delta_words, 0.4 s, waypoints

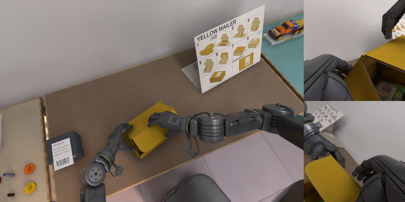R 9 603 195, -35 94 2, -81 -32 49, 60, tips 12 3 105, 18 76 105, 3 76 105, -10 77 102, -23 77 91. L -103 674 188, 58 74 33, 10 34 -93, 78, tips 13 6 104, 18 -85 106, 4 -84 105, -10 -83 102, -23 -82 89. Base. Camera 793, -2 89 46, 100 3 0

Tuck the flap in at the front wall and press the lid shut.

R down 18 away 1 tipaway 1 tipleft 2 open 1t500500500i500500500m500500500r500500500l500500500 L left 26 down 9 away 24 tipnear 9 cw 6 tipleft 6 open 3t500504499i499497499m500496500r499494500l500495498 B500500500
